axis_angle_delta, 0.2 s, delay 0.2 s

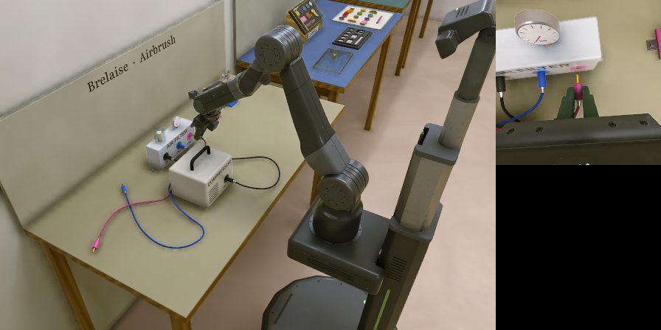R 651 -96 67, 42 -1 -91, -3 -100 0, 12. Base. Camera -162 957 998, 38 -67 -63, -87 -50 1

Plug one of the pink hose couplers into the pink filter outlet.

position: 0.2 -0.5 -1.2; rotation: -0.04 0.01 1.00 1.7; gripper: 0.0
base: 0.0 0.0 0.0
